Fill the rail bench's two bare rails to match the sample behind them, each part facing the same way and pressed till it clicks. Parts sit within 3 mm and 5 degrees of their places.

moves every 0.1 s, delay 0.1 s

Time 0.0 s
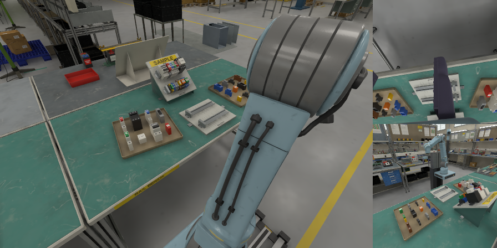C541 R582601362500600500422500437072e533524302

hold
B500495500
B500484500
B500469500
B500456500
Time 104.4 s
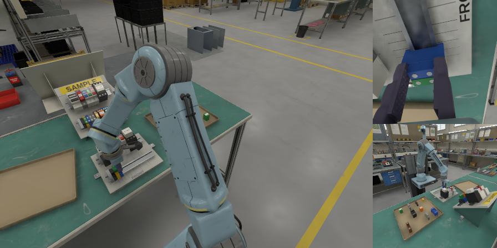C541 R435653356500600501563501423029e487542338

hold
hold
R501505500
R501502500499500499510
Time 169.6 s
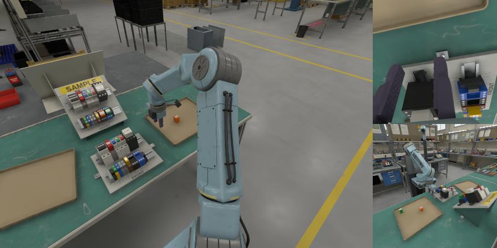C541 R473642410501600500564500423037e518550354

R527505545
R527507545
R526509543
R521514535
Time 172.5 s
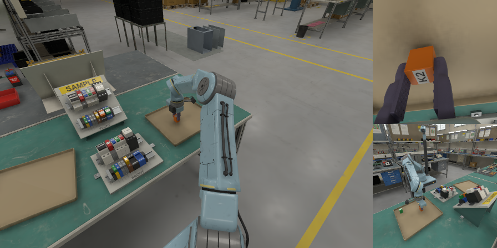C541 R490657439501600500563500422027e523574372

R482478468
R477482460e499470480
R474486456
R474489455
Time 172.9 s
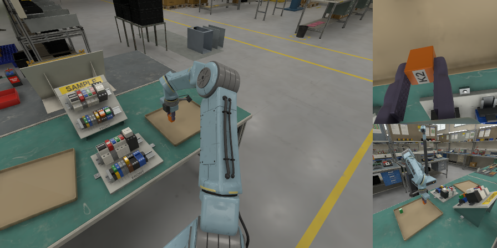C541 R482648426501600500563500422027e522562364

R474491455
R474492455
R474492455
R474492455
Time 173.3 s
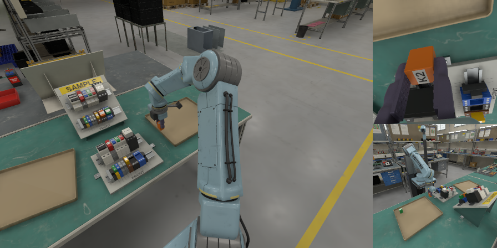C541 R471644407501600500563500422027e518551355

R474492455
R474493454
R474495455e488487482
R475497456500499500500e488490484
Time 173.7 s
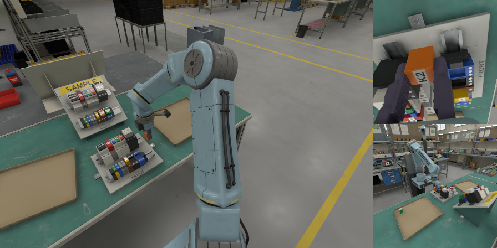C541 R459641387501600500563500422027e512543346

R477500460
R481504466
R486510476
R491515485
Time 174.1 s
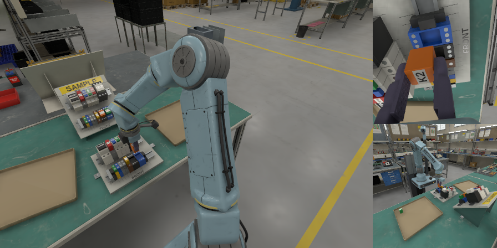C541 R450641370501600501563500423027e506539340

R496514494
R499511498
R500506500
hold
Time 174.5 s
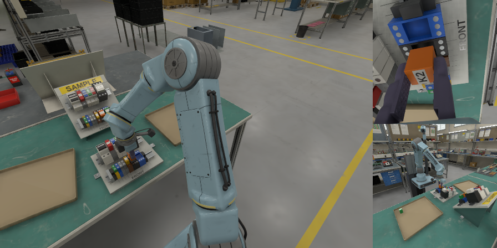C541 R447646366501600500563500423027e502541342

hold
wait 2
R500501500
R499503500
R499505500
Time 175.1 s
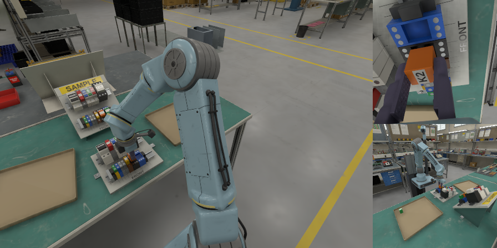C541 R447647366501600500563500423027e502541342

R500506500
R501507500
R500509500
R500511500500500499500
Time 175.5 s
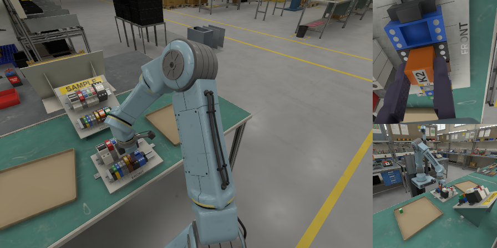C541 R447649366500600501563500423027e501542343

R500512500
R500510500
hold
hold
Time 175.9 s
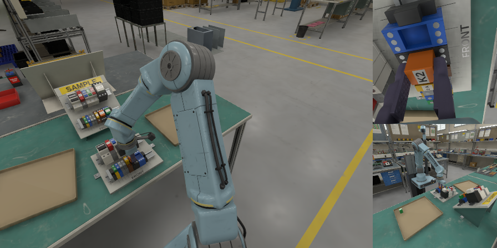C541 R447651366501600501563501423027e500543344

R501505500
R500502500499500500510
hold
hold
R500500500
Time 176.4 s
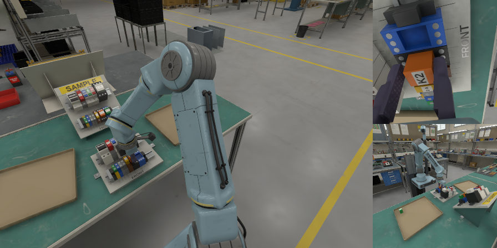C541 R447651366501600500563500423037e501543344

hold
R501500499
R502499498
R501493498
R501485500
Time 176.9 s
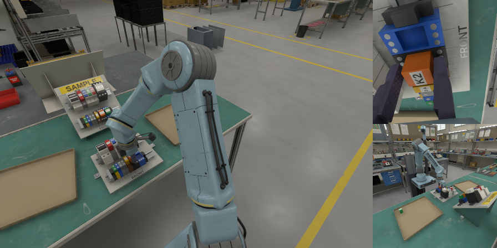C541 R447650365501600500563500423037e501542343

R505479505
R513476511
R523481522
R533489531
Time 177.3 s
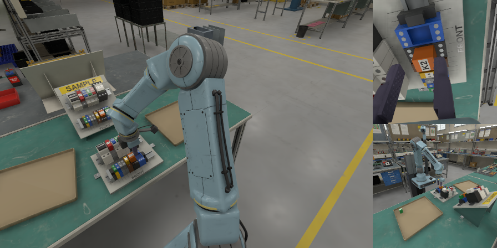C541 R451641368501600501563500423037e505539339

R539495537
R540497537
R539500536e525507511
R539502537e525509513
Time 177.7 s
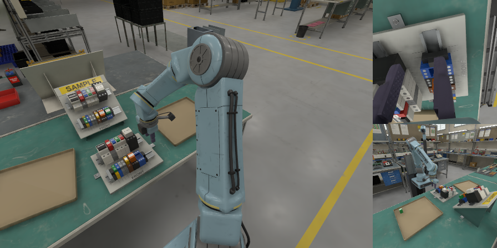C541 R468639384501600500563500423037e516539341

R539503538e523511513
R539503537
R540504537
R540503537
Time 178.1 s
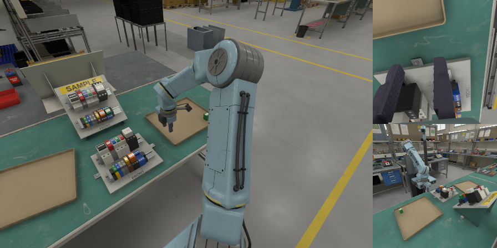C541 R485640400501600500563500423037e526543346

R539503537
R539502537
R540502538
R539502537
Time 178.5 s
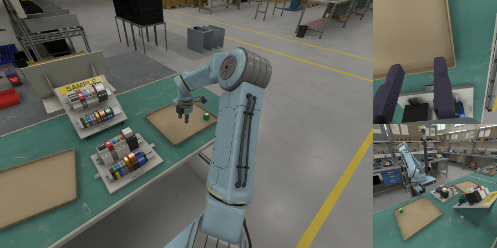C541 R503641416501600500563500423037e534550352

R538503536
R539505536
R539507536e515528518
R537509534
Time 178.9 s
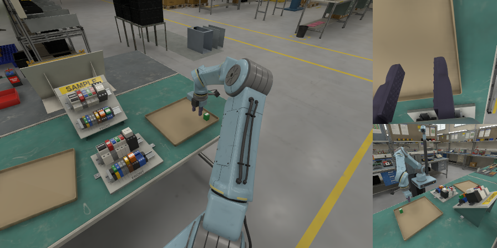C541 R520643432501600500563500423037e540559359

R531514529
R522517522
R511516511
R504513504
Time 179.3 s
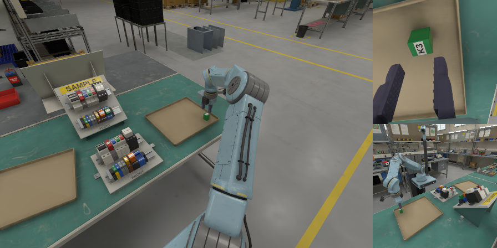C541 R532649443500600500563500423037e544571366

R501508501
hold
hold
hold
hold
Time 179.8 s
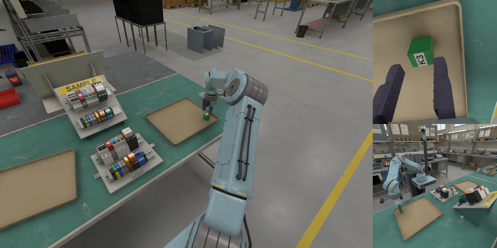C541 R532652443501600500563500423037e545574368

R499505499500501501500
R498511499
R499517500
R499518500
R499513501
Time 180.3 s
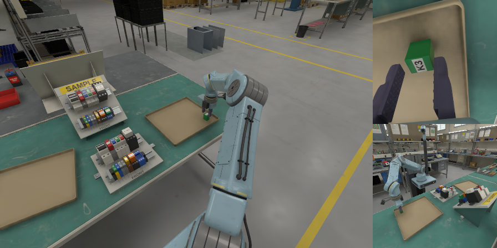C541 R532656443500600500563500422037e545576368

R499506501500500500482
R499501501
R500501501
hold
